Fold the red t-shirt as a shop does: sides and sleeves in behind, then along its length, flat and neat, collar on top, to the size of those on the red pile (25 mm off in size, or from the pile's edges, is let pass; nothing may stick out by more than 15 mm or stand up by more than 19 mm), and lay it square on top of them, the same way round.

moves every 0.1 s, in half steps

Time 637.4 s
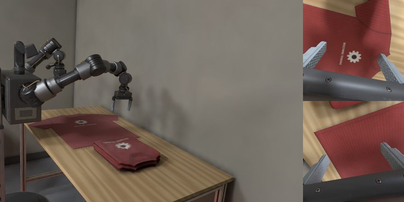C513 R464618676494600502418496443110e427541627 L348594706500600500438500579110e317527761

R523490494497488485500
R514494494498492492500
R506496497497496496500
hold
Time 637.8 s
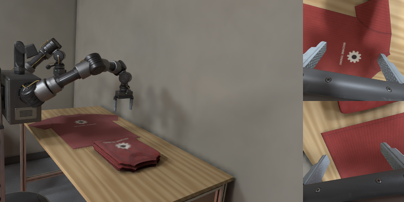C513 R466617676500600500421500439110e426540627 L348594706500600500438500579110e317527761

hold
hold
R500504500500500500460 L502500510500496500460
R502506501500500500460 L504500522500492500460e478494511
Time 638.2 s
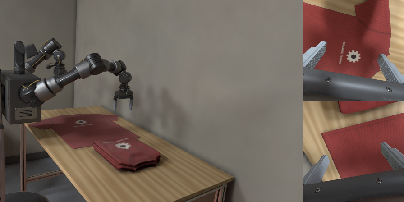C513 R466617676500600500421500439110e426540627 L348594707500600500438500578110e317527761

R503510504500500500460 L508502540500486500460e460484515
R503514504500500500463 L510504558500480500460e450478516
R503520504 L513508573500474500470e442478519
R504522502 L516510581500470500500e442478514
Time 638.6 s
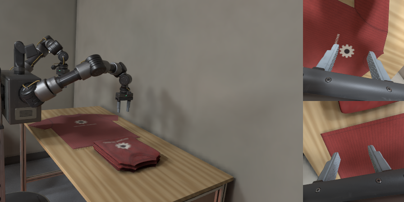C513 R467621676500600500421500439061e427542628 L351596721499600500425500567060e307523765

R505524503 L518514585500468500500e449482511
R507524504 L518516585501466498500e460486508
R507524504 L517520582501466498500e472496510
R505522503 L518522580501468498500e486508518
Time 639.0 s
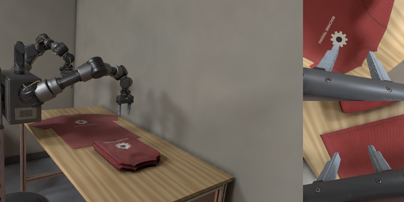C513 R469626677500600500421500439061e429545629 L355600739500600499411500546060e298520767

R504522505 L519524578501468498500
R504524505 L518528576502468501500e501516519
R507524504 L519530574502468501500e503510511
R508522502 L520530569503468499500e505514512
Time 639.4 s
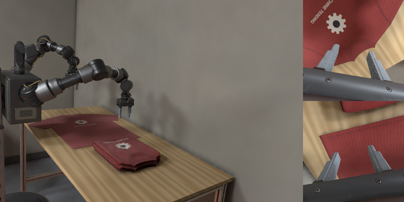C513 R470631678500600500421500439061e430548630 L359605755500600500403500524060e298524771

R505522503 L520530568501466498500e510522519
R504522505 L520532568500466500500
R504524505 L521534566500468500500
R505524503 L522536564501468498500
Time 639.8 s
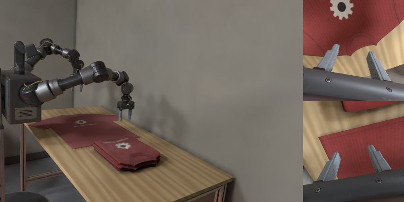C513 R471636679500600500421500439061e431551631 L364613769500600499400500500060e301529775

R505522503e509522500 L522536560503468499500
R505522503e511526501 L522536557502470501500
R505524503e510526503 L522542557500472500500
R507524504e507522504 L524546556501474498500
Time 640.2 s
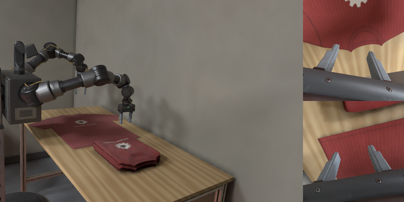C513 R472641679500600500421500439061e433556632 L368621782500600499403499478060e306536779

R506524506e506520506 L523552555501474498500e525548520
R504522505 L522554553503474499500e529552518
R504522505 L521560550502474501500e529552513
R505524503 L522564548500474500500e530550512
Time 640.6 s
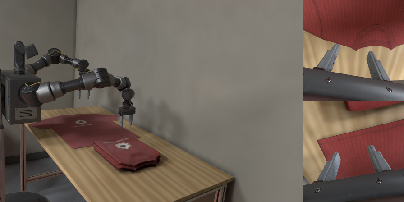C513 R473646680500600500421500439061e434560633 L373633793499600500409499459060e313547782

R505524503501498498500 L523566546501474498500
R505522503 L522568544501474498500
R505520503 L520562538501476498500
R505516503 L518552530501482498500
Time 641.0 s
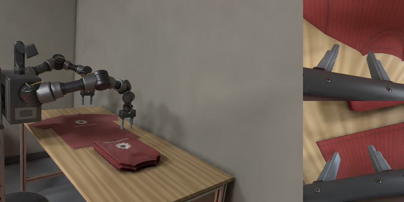C513 R474651681500600500421500438061e435563634 L378647802500600500418500443060e319558784

R504512502e504518505 L514538521501488498500
R502506501e505520503 L507524513502492501500
Re503510499 L503510506502494501500
hold
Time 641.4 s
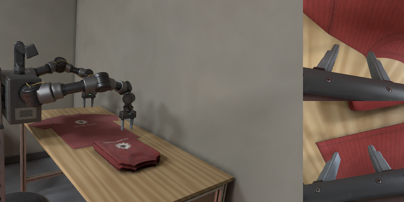C513 R475652681500600500421500438061e436566635 L379652804500600500421500438060e323564783

hold
R498500499
hold
R500502500 L500502500
